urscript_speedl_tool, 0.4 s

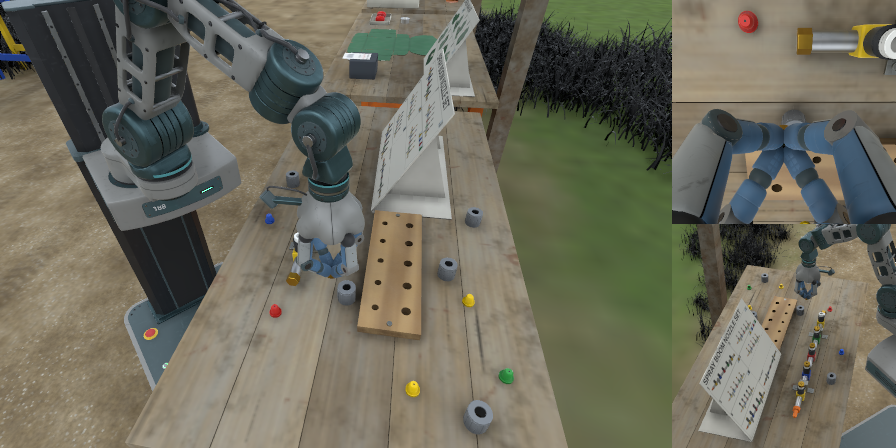R -14 486 457, 1 100 0, 82 0 57, 4, tips 0 -12 154, 12 0 155, 0 11 154, -11 0 154. Base. Camera 588, -1 65 76, 100 2 0

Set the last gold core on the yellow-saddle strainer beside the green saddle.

speedl(in_tool([0.193, 0.003, -0.072, 0.00, 0.00, 0.00]), a=5)
rq_move(255)
set_thumb([0.000, 0.000, 0.000])
set_index([0.000, 0.000, 0.000])
set_middle([0.000, 0.000, 0.000])
set_ring([0.000, 0.000, 0.000])
set_base([0.000, 0.000, 0.000])
